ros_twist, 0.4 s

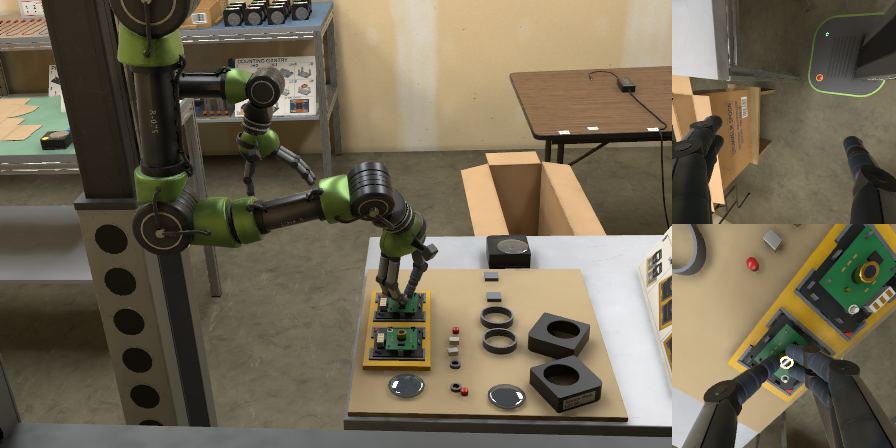R 424 -150 989, -1 0 -100, -70 -72 1, 6, tips 0 -12 147, 12 11 147, -12 11 147. L 136 220 1031, 34 0 -94, -94 0 -34, 126, tips 0 75 145, 12 -74 147, -12 -74 147. Base. Camera 489 -1397 1762, -13 88 -45, 99 11 -6

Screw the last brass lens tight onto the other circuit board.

right_twist: {linear: {x: 0.001, y: -0.001, z: 0.000}, angular: {x: 0.01, y: -0.02, z: -0.51}}
right_gripper: {position: 0.000}
right_thumb: {thumb_x: 0.000, thumb_y: 0.001, thumb_z: -0.003}
right_index: {index_x: 0.000, index_y: -0.001, index_z: -0.002}
right_middle: {middle_x: 0.000, middle_y: -0.003, middle_z: -0.001}
left_twist: {linear: {x: 0.000, y: 0.000, z: 0.000}, angular: {x: 0.00, y: 0.00, z: 0.00}}
left_gripper: {position: 0.126}
left_thumb: {thumb_x: 0.000, thumb_y: 0.000, thumb_z: 0.000}
left_index: {index_x: 0.000, index_y: 0.000, index_z: 0.000}
left_middle: {middle_x: 0.000, middle_y: 0.000, middle_z: 0.000}
cmd_vel: {linear: {x: 0.000, y: 0.000}, angular: {z: 0.000}}
